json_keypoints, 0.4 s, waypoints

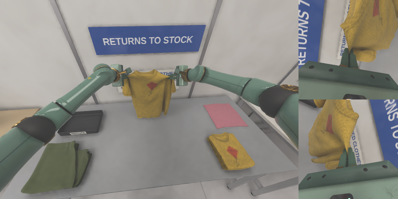R 712 -179 450, 71 52 -47, 55 1 84, 4. L 709 94 467, 80 -31 -52, -54 1 -84, 2. Base. Head -4 42. Camera 100 -6 821, 74 -5 -67, -7 -100 0
{"right": {"points": [626.6, -241.6, 506.6, 705.7, -179.4, 440.1, 718.6, -179.2, 459.8]}, "left": {"points": [613.4, 131.5, 529.2, 702.8, 94.0, 457.5, 715.0, 93.7, 476.4]}, "base": [0.0, 0.0, 0.000], "head": [-0.070, 0.735]}

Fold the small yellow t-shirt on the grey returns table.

{"right": {"points": [594.6, -242.3, 468.0, 674.8, -179.0, 404.3, 686.2, -178.8, 422.4]}, "left": {"points": [580.2, 131.6, 490.6, 671.5, 93.8, 421.6, 682.0, 93.6, 438.6]}, "head": [-0.069, 0.735]}
